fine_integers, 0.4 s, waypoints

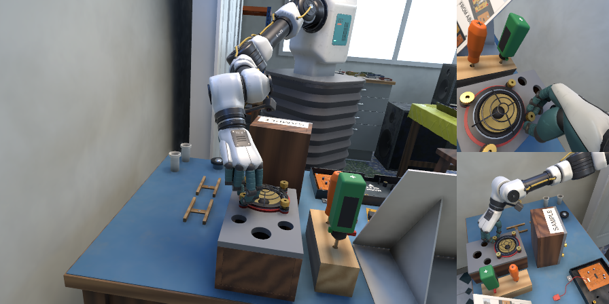R 429 -691 139, 0 0 -100, 98 -21 0, 19, tips 15 30 124, 23 64 125, 6 64 125, -9 40 66, -22 39 60. Base. Camera 879 -1057 456, -76 54 -36, 55 83 7
42916,-69079,13860,-24378,-19732,19,1875,1508,3020,12450,2341,6401,12534,648,6389,12494,-950,3975,6603,-2161,3879,5967,0,0,0

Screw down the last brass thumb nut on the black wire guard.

42861,-69060,13848,-27003,-16027,-2,0,1566,3988,12245,2341,6001,12484,648,5997,12412,-1006,3999,6476,-2081,3930,5845,-2,2,2
